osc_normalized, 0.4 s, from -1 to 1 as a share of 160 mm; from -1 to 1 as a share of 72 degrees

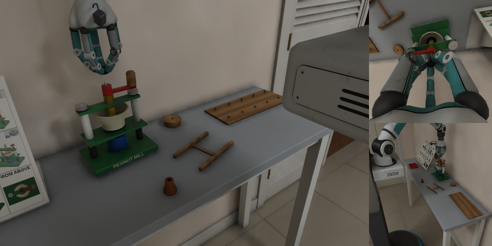R 615 291 1109, -1 -1 -100, 88 48 -1, 17, tips 0 -15 147, 16 -5 147, 10 14 146, -10 14 147, -15 -5 147. Base. Camera -6 458 1288, 74 -46 -49, -55 -83 -4

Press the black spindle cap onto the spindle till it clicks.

[0.002, 0.015, -0.084, 0.000, 0.000, 0.000, 0.97, 0.000, 0.000, 0.000, 0.000, 0.000, 0.000, 0.000, 0.000, 0.000, 0.000, 0.000, 0.000, 0.000, 0.000, 0.000, 0.000, 0.000, 0.000]
